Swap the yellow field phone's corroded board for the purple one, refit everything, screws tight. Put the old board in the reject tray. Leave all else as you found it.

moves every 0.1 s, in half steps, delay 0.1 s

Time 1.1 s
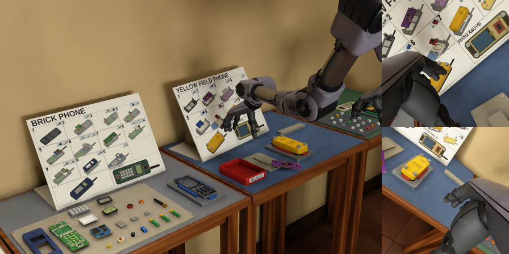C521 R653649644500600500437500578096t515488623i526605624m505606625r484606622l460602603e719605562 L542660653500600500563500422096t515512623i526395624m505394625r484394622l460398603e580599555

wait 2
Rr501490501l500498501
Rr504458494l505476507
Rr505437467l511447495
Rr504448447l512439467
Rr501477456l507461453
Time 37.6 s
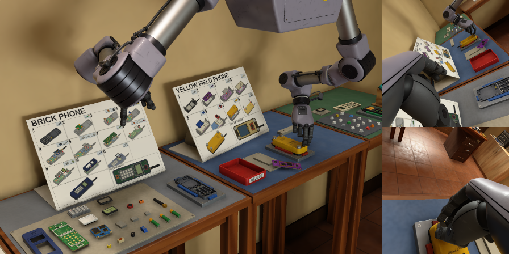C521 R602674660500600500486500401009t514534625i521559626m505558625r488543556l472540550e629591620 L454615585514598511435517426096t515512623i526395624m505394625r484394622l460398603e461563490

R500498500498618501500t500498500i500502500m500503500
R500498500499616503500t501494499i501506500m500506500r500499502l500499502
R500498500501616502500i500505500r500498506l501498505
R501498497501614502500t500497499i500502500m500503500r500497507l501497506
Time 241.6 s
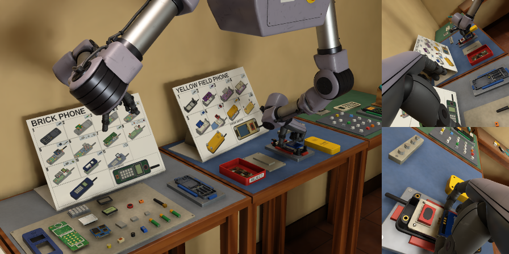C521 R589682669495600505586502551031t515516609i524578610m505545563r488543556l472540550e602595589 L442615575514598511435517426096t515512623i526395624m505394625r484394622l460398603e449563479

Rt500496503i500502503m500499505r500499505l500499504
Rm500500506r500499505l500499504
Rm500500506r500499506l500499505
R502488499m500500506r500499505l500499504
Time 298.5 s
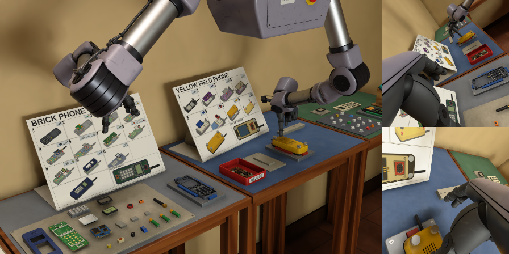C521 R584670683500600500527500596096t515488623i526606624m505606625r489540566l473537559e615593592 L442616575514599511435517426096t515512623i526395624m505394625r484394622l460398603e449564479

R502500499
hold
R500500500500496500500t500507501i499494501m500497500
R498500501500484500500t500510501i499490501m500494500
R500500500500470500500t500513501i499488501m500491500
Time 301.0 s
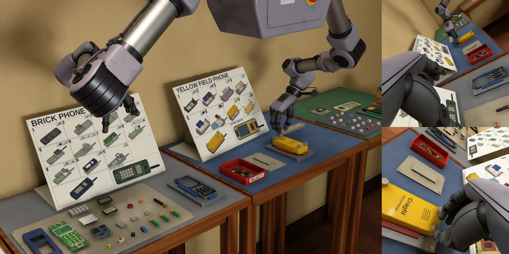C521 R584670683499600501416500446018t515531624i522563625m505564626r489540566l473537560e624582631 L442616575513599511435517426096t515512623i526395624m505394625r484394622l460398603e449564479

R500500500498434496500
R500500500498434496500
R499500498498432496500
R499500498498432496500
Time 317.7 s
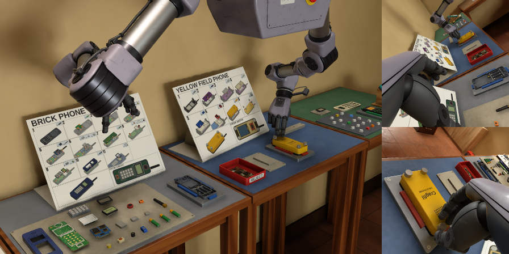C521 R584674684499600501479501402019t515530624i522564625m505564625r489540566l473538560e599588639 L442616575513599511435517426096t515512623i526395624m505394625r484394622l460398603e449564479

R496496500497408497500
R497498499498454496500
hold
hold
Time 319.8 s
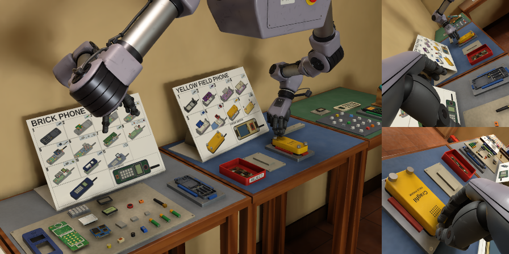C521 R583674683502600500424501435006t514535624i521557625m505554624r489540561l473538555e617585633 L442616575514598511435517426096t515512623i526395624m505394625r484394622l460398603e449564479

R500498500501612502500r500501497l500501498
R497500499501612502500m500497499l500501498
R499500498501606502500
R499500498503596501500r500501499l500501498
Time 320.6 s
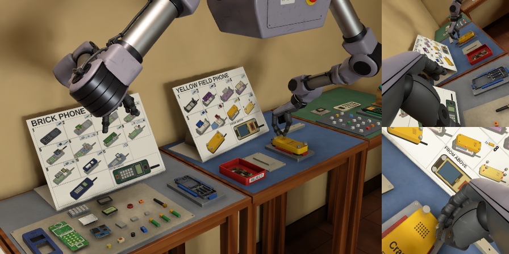C521 R584674683500600498424501565006t515535624i521557625m505554624r488542557l472539551e632584607 L442616575514598511435517426096t515512623i526395624m505394625r484394622l460398603e449564479

R498500501502578499500
R498500501502580499500
R498500501504590498500
R498500501504600498500
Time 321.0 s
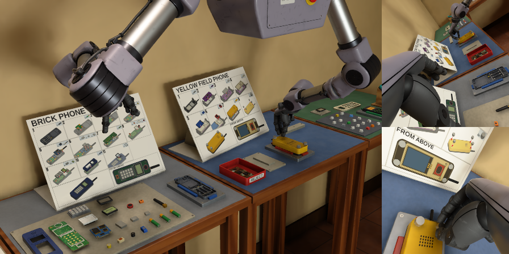C521 R584674683500600498481502598006t515535624i521557625m505554624r488543556l472540551e620591594 L442616575514599511435517426096t515512623i526395624m505394625r484394622l460398603e449564479

R498500501502608499500
R499500503501610497500
R499500503501612497500
R498498501501610497500
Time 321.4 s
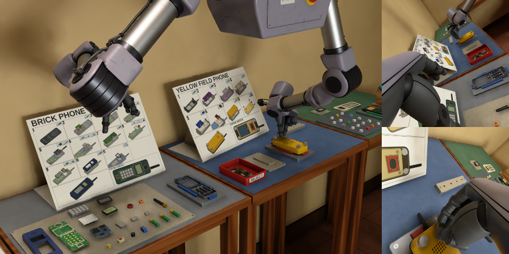C521 R584674683499600499558501581005t515535624i521557625m505553624r488543556l472540551e603597597 L442616574513599511435517426096t515512623i526395624m505394625r484394622l460398603e449564479

R500498500499610498500
R501500502499610498500
R500498500498614496500
R500498500498614496500
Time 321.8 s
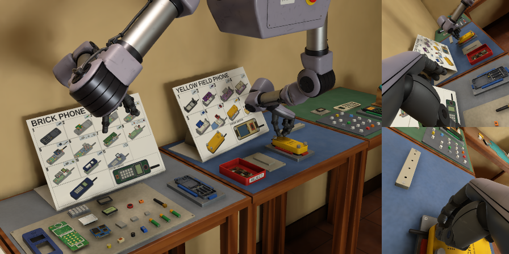C521 R584675683499600501597501523005t515535624i521557625m505553624r488543556l472540551e591598607 L442616575513599511435517426096t515512623i526395624m505394625r484394622l460398603e449564479

R500500500497612499500
R500500500497606499500m500498499
R500498500497570499500
R500498500497528499500
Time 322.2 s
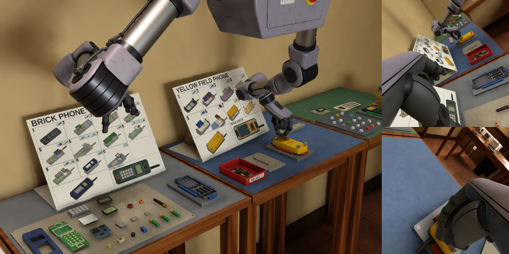C521 R584674683500600501579500439006t515535624i521557625m505554625r488543556l472540551e584594628 L442616575513598511435517426096t515512623i526395624m505394625r484394622l460398603e449564479

hold
Rt501506498i500495498m500499500
R502500499500498500500t501505499i500496499
R500500500500494500500t500502500i500499500m500499500
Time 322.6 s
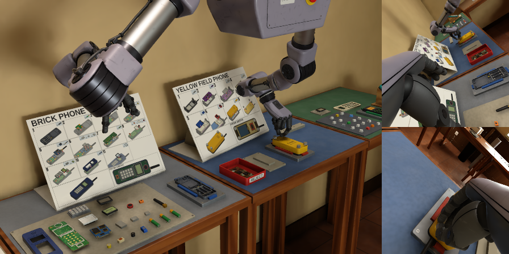C521 R584674683500600500575500434006t515535624i521557625m505554625r488543556l472540551e584594629 L442616575514599511435517426096t515512623i526395624m505394625r484394622l460398603e449564479

R500498500500486500500t500501500i500501500m500500499
R500498500500450500500t500500499m500501500
R500498500500410500500t500499500i500501500m500501500
R498500501500390500500t500499500i500501500m500502500
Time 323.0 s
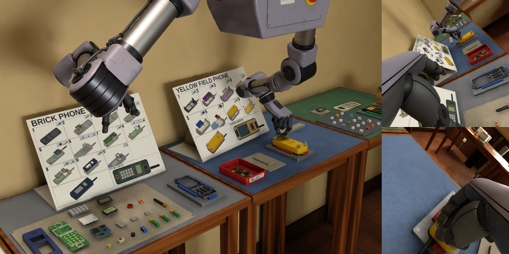C521 R584674683500600500586500449008t514534624i521559625m505555625r488543556l472540551e584595625 L442616575514598511435517426096t515512623i526395624m505394625r484394622l460398603e449564479

R499498503502386499500t500497500i500503500m500504500
R498498501503386501500t500497500i500504500m500505500
R497498499501386502500t500498500i500503500m500504500
R499500498500388500500m500505500r500498504l500498503
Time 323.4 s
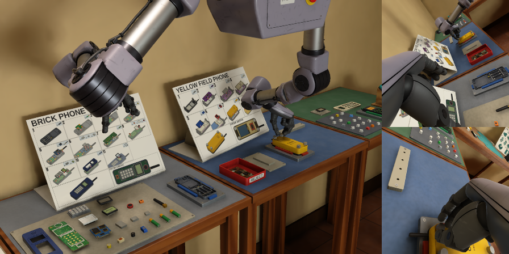C521 R583674683500600499592500540015t514531624i522562625m505559625r488543556l472540551e595598602 L442616575514599511435517426096t515512623i526395624m505394625r484394622l460398603e449564479

R500500500503386501500i500501500r500499505l501497505
R500500500501386502500r500499505l501498507
R502498499501386502500r500499506
R500498500502396504500r500499505l500500504
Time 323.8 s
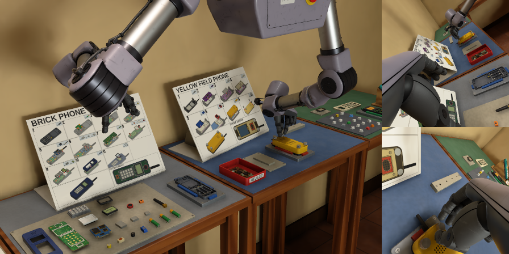C521 R583674683501600499539501592018t514531624i522563625m505563625r488541560l473537555e609595594 L442616574514598511435517426096t515512623i526395624m505394625r484394622l460398603e449564479

R502500499502404504500t501499500r500499504
R500500500501408502500
R500498500501416502500
R501498502499422503500
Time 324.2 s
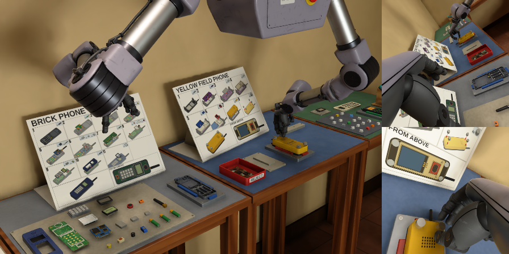C521 R583674683501600500460500592019t515530624i522563625m505563625r489540566l473537559e626588597 L442616575514598511435517426096t515512623i526395624m505394625r484394622l460398603e449564479

R503498501499420503500
R501498502498422501500
R498498501498422501500
R498498501496414502500
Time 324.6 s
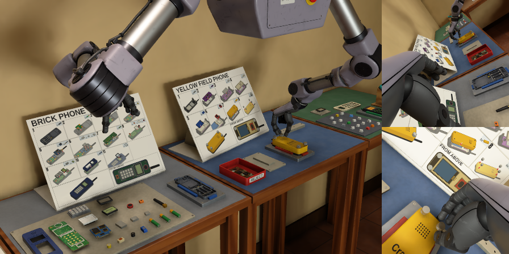C521 R584674683502600501420501559019t515530624i522563625m505563625r489540566l473537559e633584607 L443616575514598511435517426096t515512623i526395624m505394625r484394622l460398603e449564479

R499498503496404502500
R497496503497394503500
R499496503496392502500
R499496503496388502500
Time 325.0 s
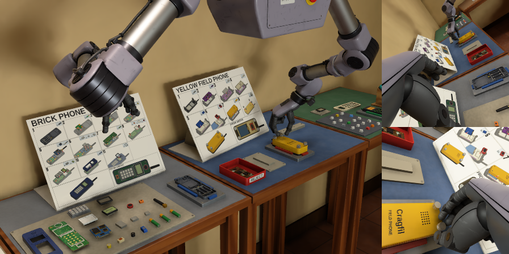C521 R584674683501600501400501492019t515530624i522563625m505563625r489540566l473537559e630582623 L442616575514599511435517426096t515512623i526395624m505394625r484394622l460398603e449564479

R498498501496384502500
R496498502497386499500
R498498501497388497500
R496496502497386497500
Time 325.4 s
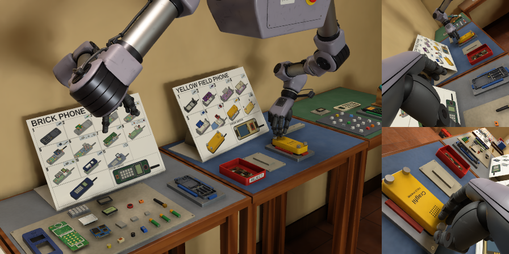C521 R584674683500600501440501420019t515530624i522563625m505563625r489540566l473537559e610586636 L442616575513599511435517426096t515512623i526395624m505394625r484394622l460398603e449564479

R496496502499384498500
R497498499499408498500
R497498499498452496500
R499498503
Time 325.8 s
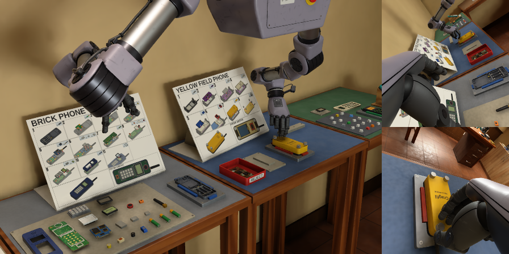C521 R584674683499600500515501401019t515530624i522563625m505563625r489540566l473537559e591589638 L442616575513599511435517426096t515512623i526395624m505394625r484394622l460398603e449564479

hold
hold
R500502496t500503500i500497500m500498500
R501504497t500505500i500496500m500496500
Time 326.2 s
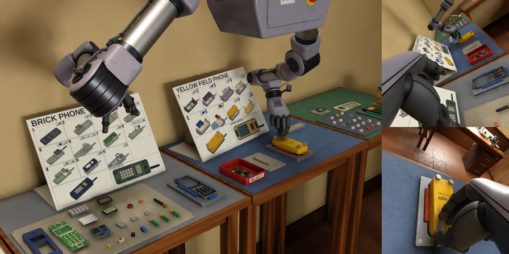C521 R584674684500600500521500402019t515530624i522563625m505563625r489540566l473537559e589589638 L442616575514599511435517426096t515512623i526395624m505394625r484394622l460398603e449564479

R501506497i500495500
R499504498t500504500i500495500m500496500
R499502498500504500500t500499500i500495500m500496500
R501502497500508500500i500495500m500496501
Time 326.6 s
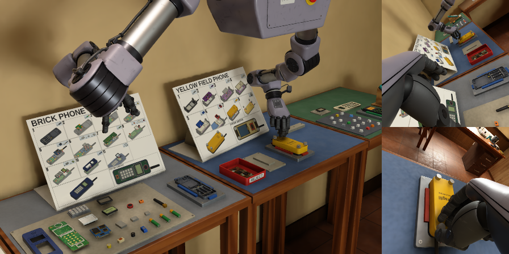C521 R584674683500600500521500402010t515533624i521558625m505559625r489540566l473537559e589589638 L442616575514599511435517426096t515512623i526395624m505394625r484394622l460398603e449564479

R501502497500510500500i500500499m500496501
R500500500500514500500i500501500m500495500
R498500501498524501500t500502500i500499500m500499500
R500500500500538500500t500508498i500495499m500498498r500500499
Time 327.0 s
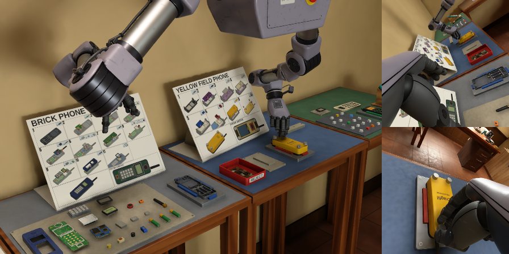C521 R584675683500600500511500401010t515531624i521557625m505554626r489540566l473537559e591589639 L442616575514599511435517426096t515512623i526395624m505394625r484394622l460398603e449564479

R501500502500566500500t501512497i499493498m500497498r500500497l500500497
R502500499501594502500t501509497
R501498502501608502500t502510497m500496498r500500497
R500498500501610502500t502511497i499494498m500495498r500500497l500500498
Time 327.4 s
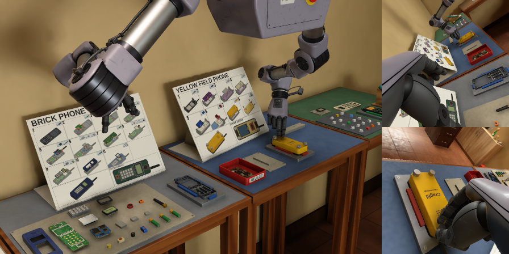C521 R584675683501600500466500406006t514534624i521555625m505554625r489540563l473537557e600587639 L442616575514598511435517426096t515512623i526395624m505394625r484394622l460398603e449564479

R500498500501608502500t503512496i499493497m500495497l500500498
R500498500501610502500t503513496i499492497m500494497r500500497l500500498
R500498500501612502500r500501497l500500498
R500498500501608502500l500501498
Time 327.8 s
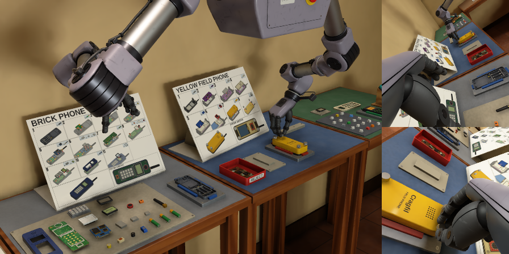C521 R584675683501600500408501461006t515534624i521556625m505554625r489540560l473537555e622584630 L442616575514598511435517426096t515512623i526395624m505394625r484394622l460398603e449564479

R500500500501604502500r500501498l500501498
R500500500503598501500
R500500500503590501500r500501498l500501498
R502500499503582501500
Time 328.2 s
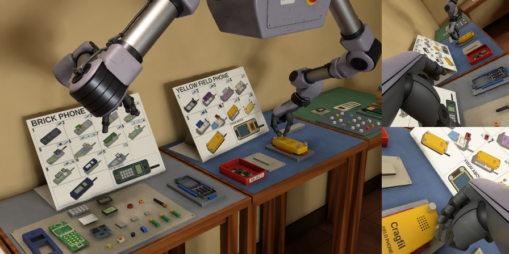C521 R584674683501600499410501544006t515534624i521556625m505554625r488541557l473538552e633583611 L442616575514598511435517426096t515512623i526395624m505394625r484394622l460398603e449564479

R500502500502578499500
R499502498504552498500
R499500498
R500500500502504499500
